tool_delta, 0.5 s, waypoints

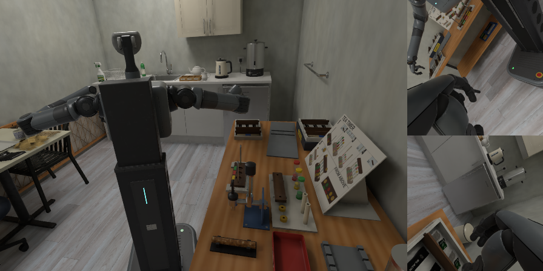R 263 537 1619, 43 90 5, 8 -9 99, 40, tips 17 18 124, 26 75 125, 6 75 125, -13 40 66. L -622 489 1363, -8 94 33, -96 -15 22, 25, tips 18 -18 107, 27 -75 109, 6 -44 75, -13 -40 67. Base. Camera 662, -3 41 91, 100 6 0

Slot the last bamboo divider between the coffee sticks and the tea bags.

R571467394484512500501t500500500i500500500m500499500r500501499 L500500500t500500500i500500500m500500500r500500500 B500500500
